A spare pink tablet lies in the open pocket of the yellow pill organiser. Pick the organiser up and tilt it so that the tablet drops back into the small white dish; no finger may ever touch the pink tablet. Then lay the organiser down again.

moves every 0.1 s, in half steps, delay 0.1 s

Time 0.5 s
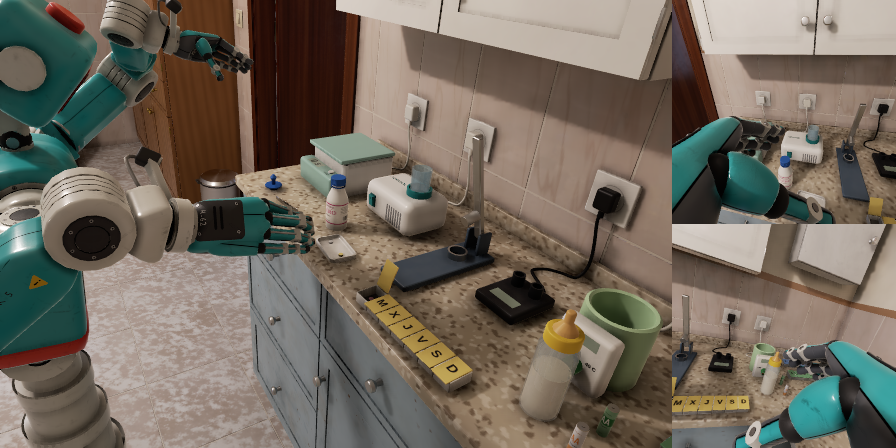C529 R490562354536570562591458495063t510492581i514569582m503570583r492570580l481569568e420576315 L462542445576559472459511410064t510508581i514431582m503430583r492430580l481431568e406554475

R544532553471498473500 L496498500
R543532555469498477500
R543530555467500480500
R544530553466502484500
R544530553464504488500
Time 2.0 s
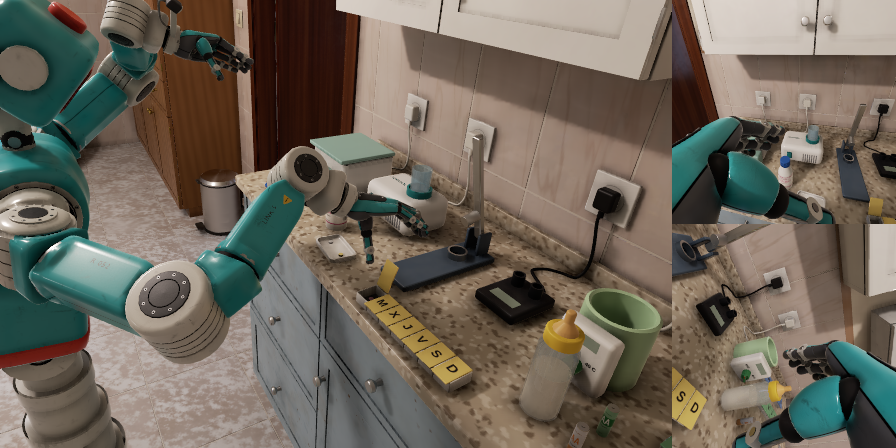C529 R525586390543588479585469543063t510492581i514569582m503570583r492570580l481569568e466581348 L462542445576559472459511410064t510508581i514431582m503430583r492430580l481431568e406554475

R528518535465498512500
R528518535465496514500
R528518533465496514500
R526518531467496514500
R517512522475496509500
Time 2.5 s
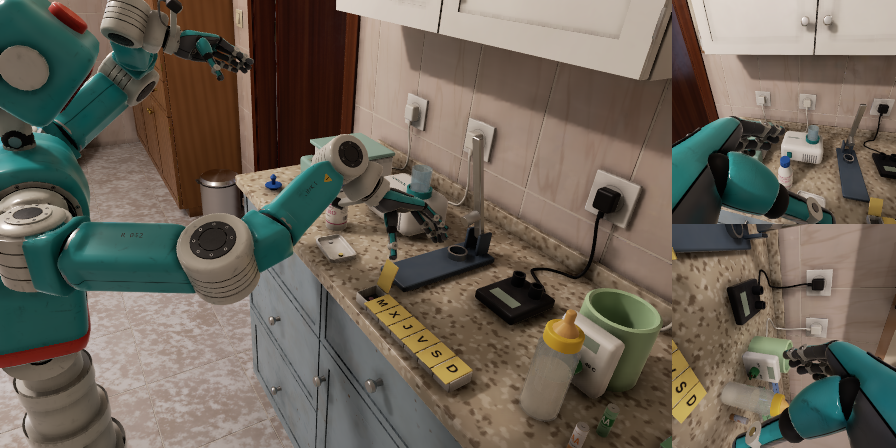C529 R534591398533582453585496552063t510492581i514569582m503570583r492570580l481569568e470577369 L462542445576559472459511410064t510508581i514431582m503430583r492430580l481431568e406554475

R503504510
hold
hold
hold
R496500498
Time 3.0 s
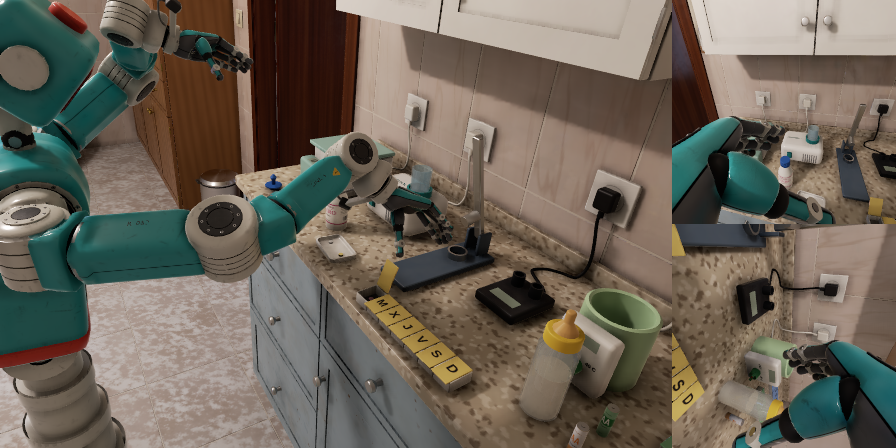C529 R535592400532580449585500553063t510492581i514569582m503570583r492570580l481569568e470576373 L461542445576559472459511410064t510508581i514431582m503430583r492430580l481431568e406554475

hold
R496510498e501516510 L498510500e514524498
R496526498e501538512 L498526500e528550497
R496542500e504556514 L498540500e532564496
R496550500e503562510 L498550500e530570499
R494546499500500500500e503556510 L498546500e526564497
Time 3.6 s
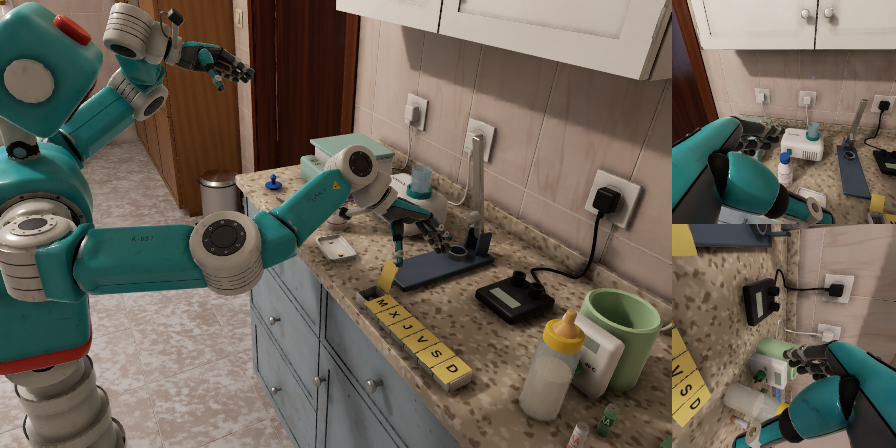C529 R535599400532580449585500553063t510492581i514569582m503570583r492570580l481569568e470587374 L462549445576559472459511410064t510508581i514431582m503430583r492430580l481431568e411566474

R494536497e503546510 L496536500e520552496
R494530499e503540510 L496530498e514544496
R494534499e503542510 L496534498e514546496
R496530498e503540510 L496532500e510542499
R496532500e503542512 L496534500e506538501
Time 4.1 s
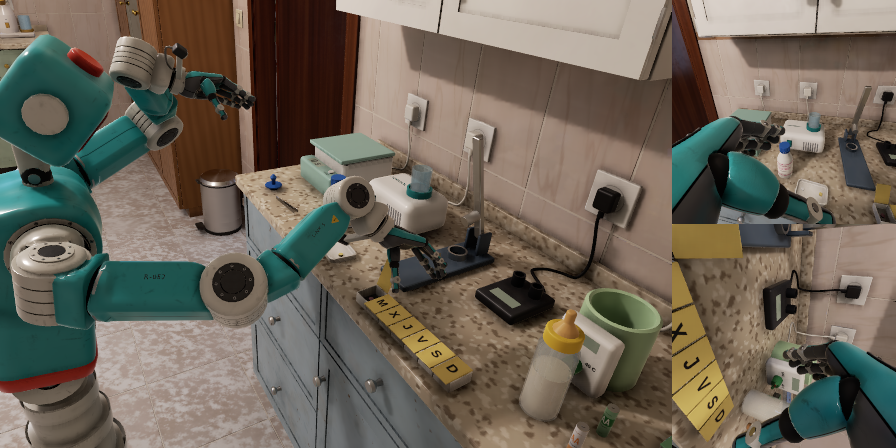C529 R535609400532580449585500553063t510492581i514569582m503570583r492570580l481569568e471600374 L462559445576559472459511410064t510508581i514431582m503430583r492430580l481431568e416578473

R494532501e503544512 L496534498e502536504
R494526499e503542512 L496526498e500530502
Re504532514 L496514498e500520500
L496502498
hold
